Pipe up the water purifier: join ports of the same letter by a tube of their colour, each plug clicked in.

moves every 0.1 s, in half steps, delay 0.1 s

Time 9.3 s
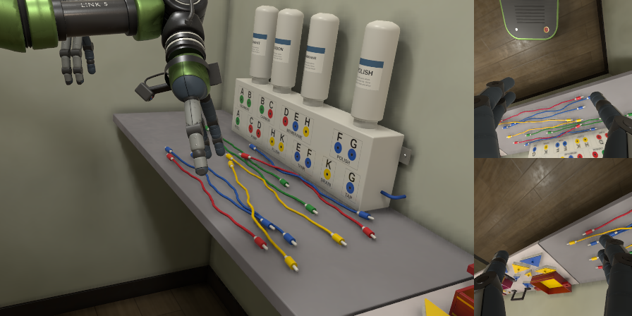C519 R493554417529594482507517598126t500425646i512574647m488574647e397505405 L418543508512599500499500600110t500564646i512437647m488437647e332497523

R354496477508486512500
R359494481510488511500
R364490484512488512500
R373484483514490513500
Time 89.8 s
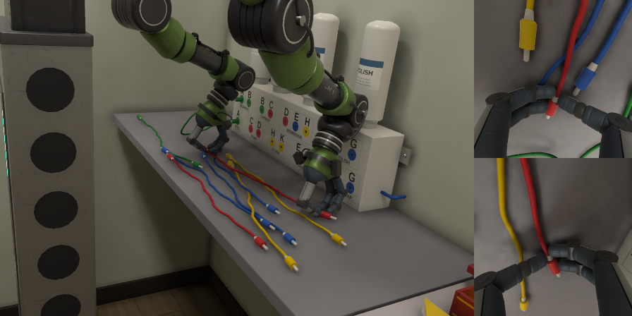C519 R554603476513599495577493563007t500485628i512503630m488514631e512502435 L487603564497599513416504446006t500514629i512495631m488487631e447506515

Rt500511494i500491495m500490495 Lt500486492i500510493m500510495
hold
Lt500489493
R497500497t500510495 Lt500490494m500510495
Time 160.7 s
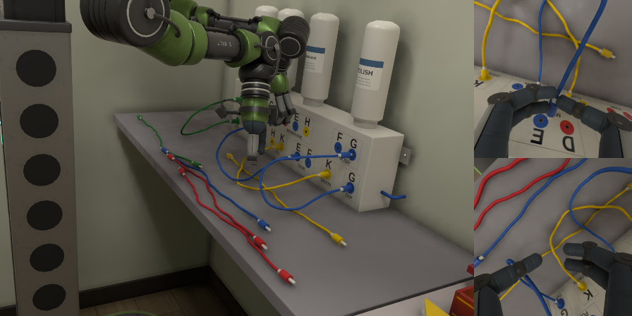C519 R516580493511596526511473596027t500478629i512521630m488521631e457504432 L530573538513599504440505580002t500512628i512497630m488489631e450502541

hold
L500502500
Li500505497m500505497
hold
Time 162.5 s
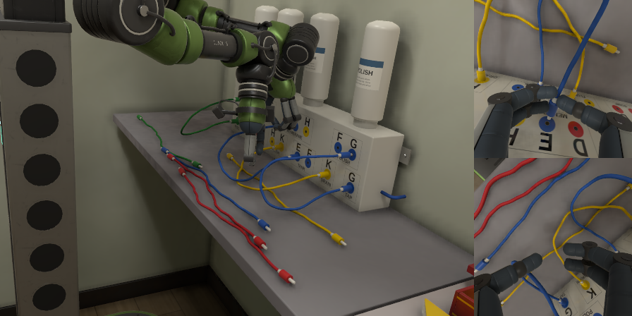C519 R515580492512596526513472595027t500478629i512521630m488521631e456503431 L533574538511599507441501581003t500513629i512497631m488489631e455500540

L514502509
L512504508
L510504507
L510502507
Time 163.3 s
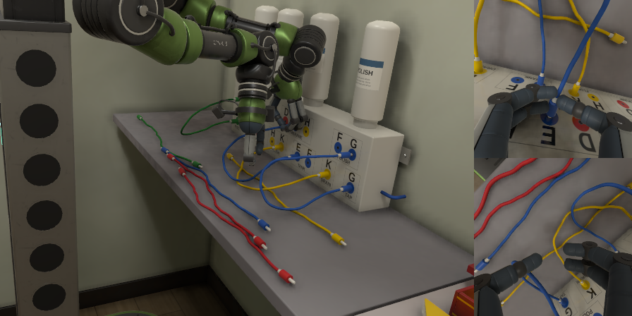C519 R515580492512596526513472595027t500478629i512521630m488521631e456503431 L538575541511599507440501580003t500513629i512497631m488489631e460498540

L528494515t500491494i500507495m500508495
L529494513500502500500t500489493i500508494m500509495
L524494511500508500500t500488493i500509494m500510494
L523494513500514500500t500488493m500511494
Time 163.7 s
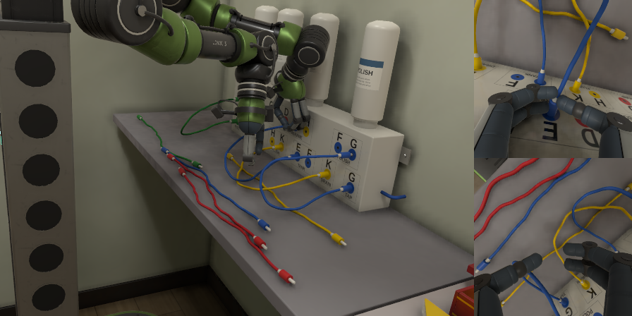C519 R514580492512596526513472595027t500478629i512521630m488521631e456503431 L539575542510599507441500581002t500513628i512498630m488489631e463497540

L521494512500514500500
L520496509500508500500i500510494
L513496506499496497500
L504496502500486496500
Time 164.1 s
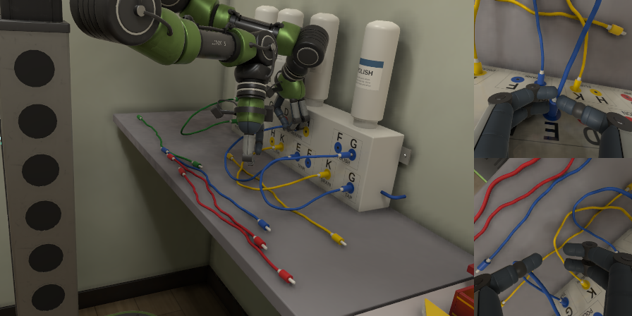C519 R514580492512596526513472595027t500478629i512521630m488521631e456503431 L539575542509599507446500584002t500513628i512497630m488489631e462497540

L498498499500486496500
L495498497
L495498497
hold
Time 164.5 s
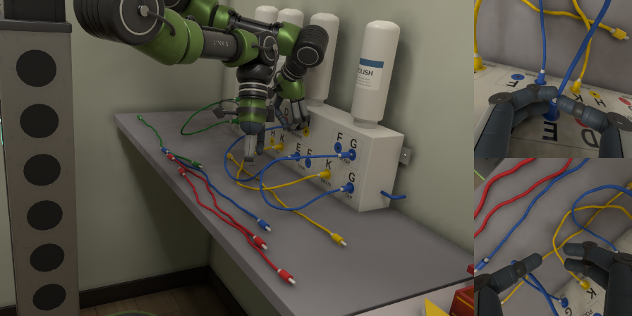C519 R515580492512596526513472595027t500478629i512521630m488521631e456503431 L539575542511599507440501580002t500512628i512498630m488489631e461497540

hold
Lt500491495i500507495m500508495
Lt500490495
Lt500489493i500508494m500510494
Lt500491494i500506495m500508495
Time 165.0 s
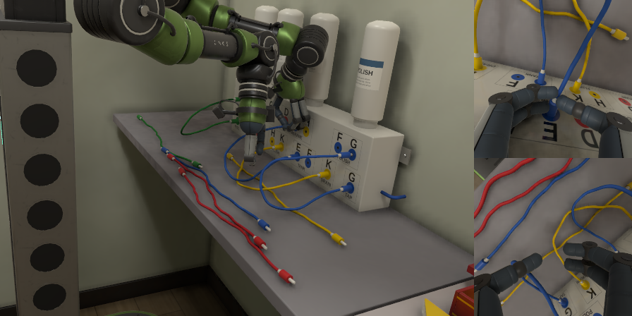C519 R515580492512596526513472595027t500478629i512521630m488521631e456503431 L539575542511599507440501580002t500512628i512498630m488489631e461498540

L496496498t500498498i500496498m500501497
L495490497t500507501i500486500m500493499
L491482496499500497500t500510502i500482501m500490500
R498492499 L486474496495498496500t500511502i500484501m500490501
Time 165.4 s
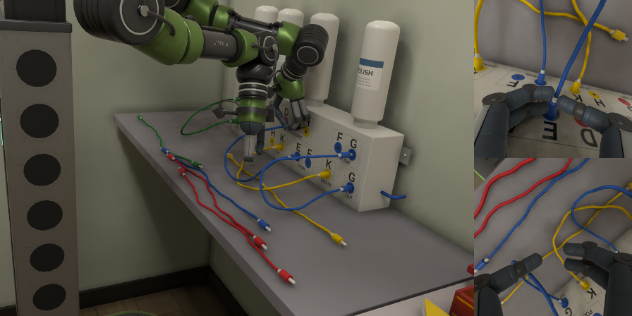C519 R515580492512596526513472595027t500478629i512521630m488521631e456503431 L539575542511599507440501580006t500513628i512493630m488488630e461498540

R497484497500502500500 L481468498493496492500t500506501i500491501m500494501
R498474495498506499500 L474466499490492489500t500502500i500497500m500498500
R499464493498508499500 L464468501490486484500
R499456488498512499500 L456474504487480481500
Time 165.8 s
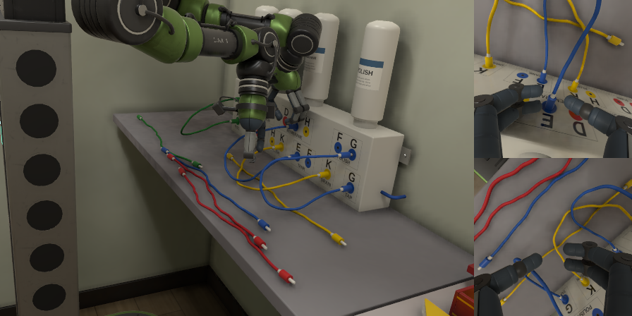C519 R515578492512596526514473595027t500478629i512521630m488521631e455503430 L536569541516599504438507578027t500523629i512479631m488479631e455500541

R499456484498516499500 L448482507485472480500
R498462479500518500500 L443488509482468481500
R501470478501520498500 L440494510482466483500
R503480475501522498500 L436498510481464484500
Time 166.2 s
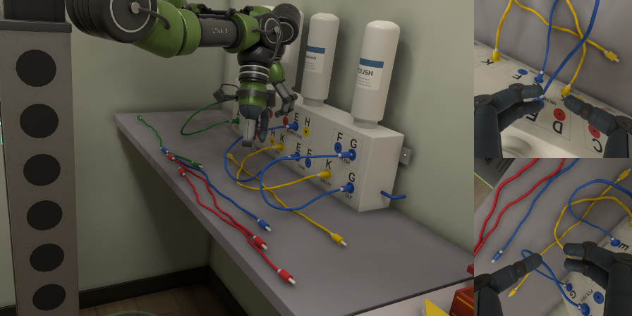C519 R515571489514596524522473594027t500478629i512521630m488521631e453503429 L528566542527596499428521567027t500523629i512479631m488479631e442504544

R501490474501524498500 L433504511482462487500
R502496472501524498500 L431510512485460489500
R500498471501526498500 L426516512489458490500
R501498470502526496500 L424520511494456493500
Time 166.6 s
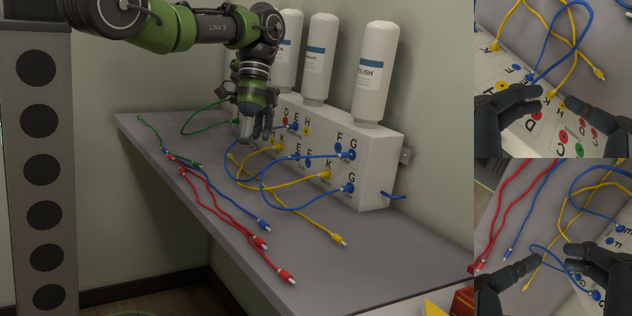C519 R516569484519596522535472590027t500478629i512521630m488521631e450502428 L517567543535594496418532547027t500523629i512479631m488479631e428506547

R501498470502528496500 L422524510497454497500
R502500468501528498500 L422528510498454499500
R503500470501528498500 L422530510499452502500
R501500470501528498500 L424532511500454504500
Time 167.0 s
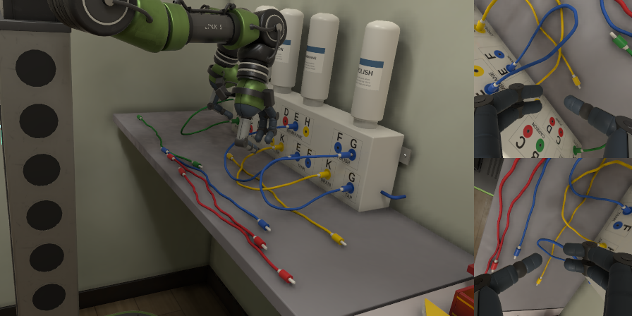C519 R517569479523595520548471583027t500478629i512521630m488521631e447501428 L505572545537593504409535523027t500523629i512479631m488479631e416507548

R501500470501526498500 L424532511501454507500
R501502470501526498500 L427532510500454509500
R504504469501526498500 L427530510499454511500
R503506470499526497500 L429530511499454513500
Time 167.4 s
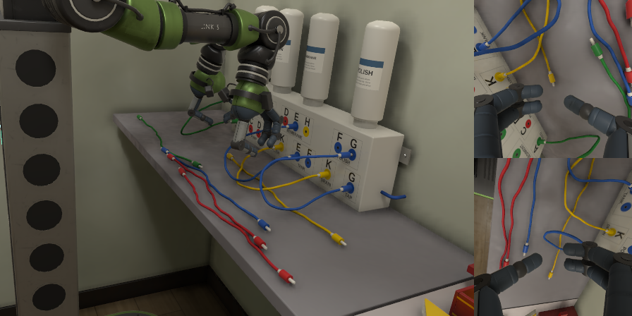C519 R517569474527595517560470574027t500478629i512521630m488521631e443500429 L492577547531594514405532498027t500523629i512479631m488479631e408506549

R503510470498526499500 L428530513498456514500
R503516470497526501500 L429530511497456516500
R503522470497528503500 L429530511495456515500
R504530471496528505500 L429530511495454515500
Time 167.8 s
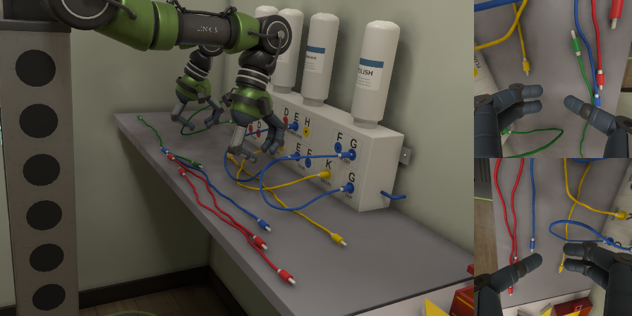C519 R518571469529595512570470565027t500478629i512521630m488521631e441499431 L480582549519596519407524473027t500523629i512479631m488479631e403505549

R504538471493526506500 L428530513493454515500
R504548473491524509500 L431530512491456515500
R505560474490524513500 L436528510491458515500
R504566478488522516500 L443526509491464515500
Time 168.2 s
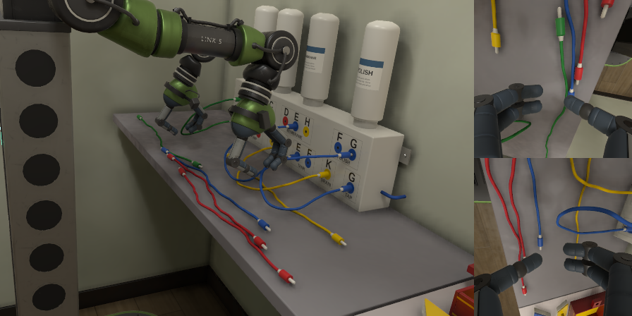C519 R519578464527596504580476554027t500478629i512521630m488521631e442501435 L468587551506598518415514449027t500523629i512479631m488479631e398504547

R504566482489518519500 L454522509490470513500
R504556486490514517500 L466514506490478511500
R502542490491508514500 L478510505495486506500
R501526494493504510500 L486504502498492504500
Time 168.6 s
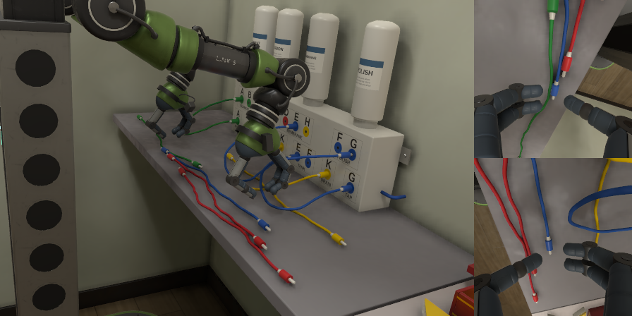C519 R519589461517598495587487547027t500478629i512521630m488521631e449503440 L461591552496599512424505435027t500523629i512479631m488479631e397503544

L493502501499496502500
hold
hold
hold
R500522500500502504500t500501500i500499500m500499500 L498522504500510500500i500501500
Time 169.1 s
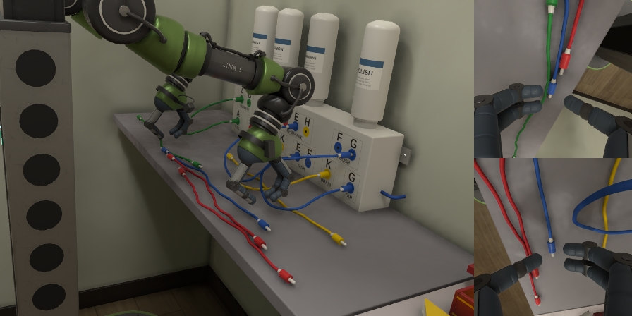C519 R519591461514599493588491546027t500478629i512521630m488521631e453504442 L459591553494599512426504433027t500523629i512479631m488479631e397503543

R503544499498502508500t500506497i500496498m500496498 L496544509500518500500t500496498i500503499m500503499
R503554499498502510500t500502499i500499500m500499500 L496552509500518500500t500497500i500503500m500503500
R503546499497500507500t500507497i500495498m500495498 L497546507500514500500t500497499i500503499m500503499
R501534498t500500501i500500501m500499500 L497534503t500493497i500506498m500506498
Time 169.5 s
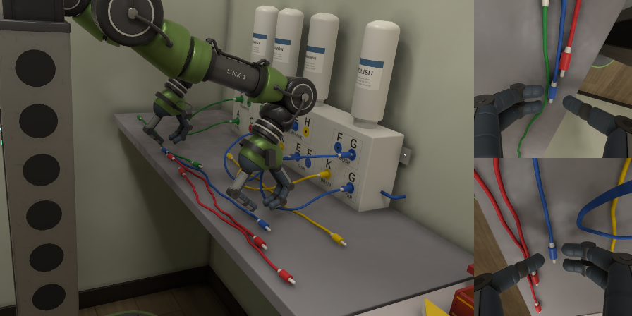C519 R520597461510599492589495545021t500481628i512519629m488519630e457505444 L459597554495599512421504438022t500520628i512481630m488481630e399504544

R500524500t500505498i500496499m500495499 L492524498t500499500i500501500m500501500
Rt500498502i500501501m500501501 L490514493t500495498i500504499m500504499
R498506499t500498502 L485506491t500503502i500499501m500499501
R498502499i500501501 L484502488t500498500i500502500m500502500
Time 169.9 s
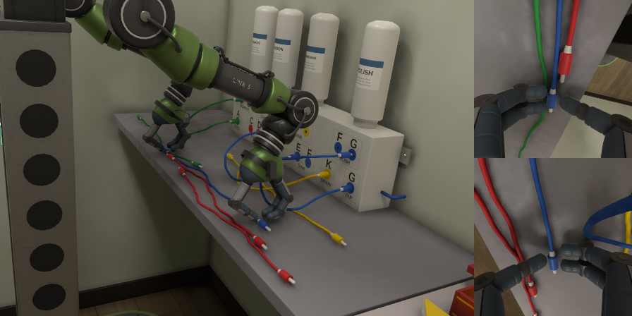C519 R520601460508599491589497546015t500484627i512517629m488516629e460506445 L458601554495599512419504441016t500517627i512484630m488484629e400504544

Rm500501501 L484502488t500502502i500499501m500499501
R498504499 L489504486i500499501
R498508499 L495508487m500499501
R500510500 L501510487
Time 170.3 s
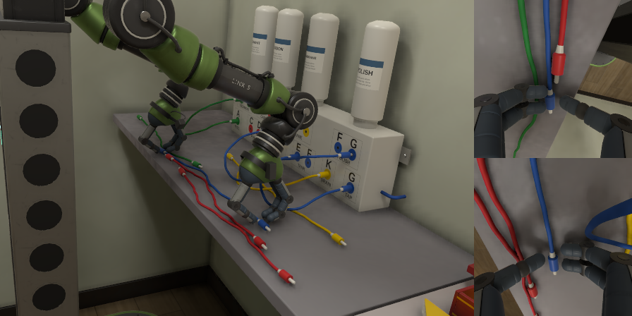C519 R520602460509599491589497546020t500481629i512518630m488518630e460506445 L456602552496599512419504441016t500517629i512485630m488484630e398504544

R500510500 L505510489
hold
hold
R500504500t500499501 L501504498
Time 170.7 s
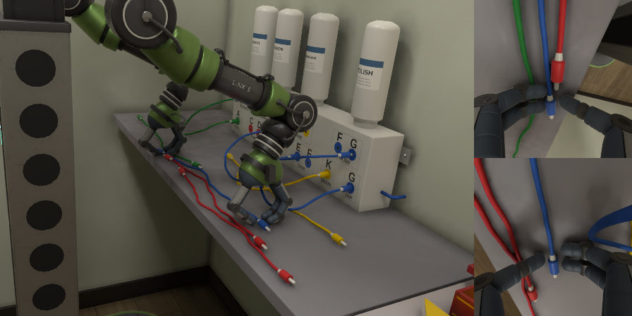C519 R520603460508599491589497546020t500482629i512518630m488518631e461506445 L456603550496599512420504441016t500517629i512484631m488484631e399504545

Rt500503501i500496500m500496500 L501504498t500497501i500504500m500504500
Rt500504501m500495500 Lt500496501i500505500m500505500
Ri500495500m500495500 Lm500505500
R502504501t500504501i500495500m500495500 Lt500496501i500505500m500505500
